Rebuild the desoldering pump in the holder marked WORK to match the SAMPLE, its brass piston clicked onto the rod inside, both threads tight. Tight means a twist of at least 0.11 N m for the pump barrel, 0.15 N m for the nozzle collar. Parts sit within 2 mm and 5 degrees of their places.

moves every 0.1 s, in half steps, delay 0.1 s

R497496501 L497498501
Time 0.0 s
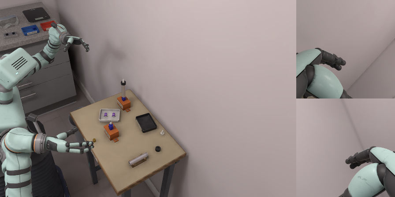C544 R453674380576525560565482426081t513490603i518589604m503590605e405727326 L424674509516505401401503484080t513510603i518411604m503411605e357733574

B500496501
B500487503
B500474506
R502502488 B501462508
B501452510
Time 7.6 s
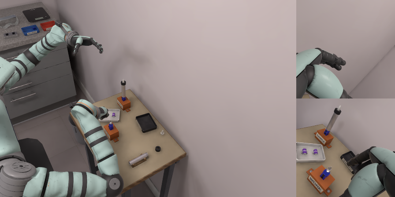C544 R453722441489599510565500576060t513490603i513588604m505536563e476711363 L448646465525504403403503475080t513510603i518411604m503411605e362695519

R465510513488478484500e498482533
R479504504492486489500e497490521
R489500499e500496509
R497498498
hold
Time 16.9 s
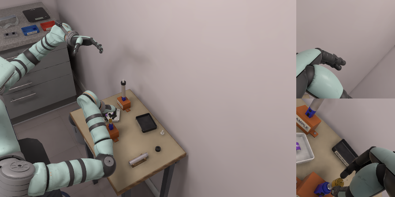C544 R465739458500600500589500546010t513524604i513555605m505537558e468718379 L447646465525504403403503475080t513510603i518411604m503411605e362695519

R499486497m500500502
hold
Rm500500502
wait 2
Rt499505500i500495500m500500501
hold
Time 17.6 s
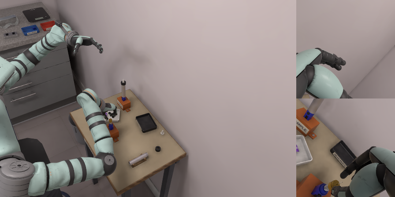C544 R465737458500600500589500546009t513524604i513555605m505537561e468716379 L447646465525504403403503475080t513510603i518411604m503411605e362695519

Rt500505500i501495500
Rt500501500i500498500
Rt501504499i501495499m500500499
Rt500501500i500498500m500500501
Rt500502499i500498499m500500501
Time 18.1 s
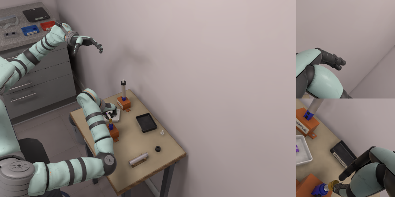C544 R465737458500600500589500546001t513529604i513549605m505537562e468716379 L447646465525504403403503475080t513510603i518411604m503411605e362695519

Rt501505498i501495498m500500499
Rt500499500i499500500m500500499
Rt500502500i500497500
R499498497t500505499i501494499m500500497
R499504497t500507498i501493497
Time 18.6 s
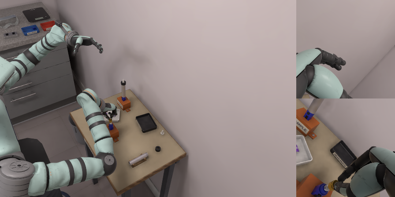C544 R465737458500600500589500546000t513532603i514545605m505537561e468716379 L447646465525504403403503475080t513510603i518411604m503411605e362695519

R498508495i501495498
R498508495t500500501i500502500m500500497
R499508497
R499512497
R500512496i500500501
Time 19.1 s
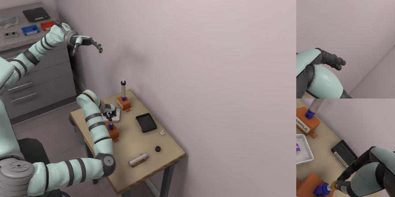C544 R465738458500600500589499546000t513535604i515542603m505537557e468717379 L447646465525504403403503475080t513510603i518411604m503411605e362695519

Rt501500500
hold
R502512497
Ri499502501m500500501
R500508496t500499500i499504501
R499500497t500494501i498509502m500500503
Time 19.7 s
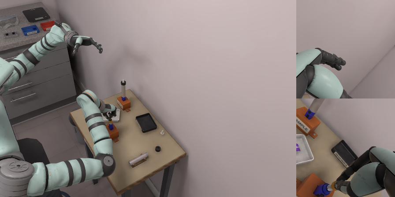C544 R465738458500600500589499546000t513534604i515541604m505537557e468717379 L447646465525504403403503475080t513510603i518411604m503411605e362696519

R499496497t500489501i498515502m500500505
Rt500488501i498516502m500500502
R499486493500498500500i499515501m500500502
R500462491500494500500m500500502
R509458484500486496500i500502500
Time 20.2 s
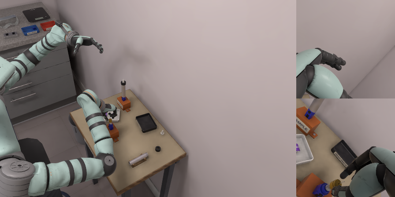C544 R465737458500600500588500547011t512523605i513556605m505537561e468716379 L448647465525504403403503475080t513510603i518411604m503411605e362695519

R519476474498476492500i500499500m500500501
R524490465499468490500
R525496463499466490500
R527498464499466490500
R525498463499466490500
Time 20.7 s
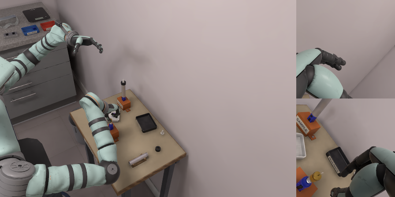C544 R472732450509600500572494569013t513521605i513558605m505537562e473717366 L448646465525504403403503475080t513510603i518411604m503411605e362695519

R525498463497466489500
R524498465497466489500e505512446
R524498465498466492500e502512446
R527498464498466492500
R527498464499466490500
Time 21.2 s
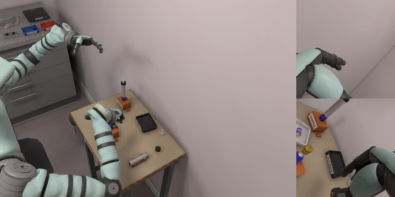C544 R478732442517598502548490587013t513521605i513558605m505537562e475719353 L447646465525504403403503475080t513510603i518411604m503411605e362695519

R526500466499466490500
R523506467499466490500
R523514467499466490500
R522518469497466489500
R521520470497466489500
